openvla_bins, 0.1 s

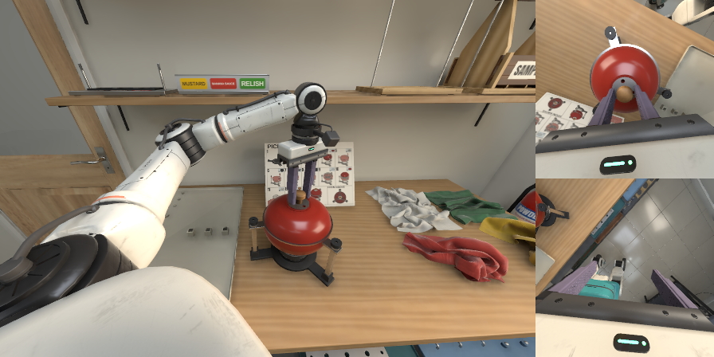R 308 133 27, 0 87 50, 64 38 -66, 128. L 91 51 514, 1 86 51, -84 28 -46, 44. Base. Head 50 30. Camera 1386, 0 -87 -50

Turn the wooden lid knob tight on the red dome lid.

128 128 128 128 128 128 255 127 122 123 128 123 125 88 128 128 128 128 128
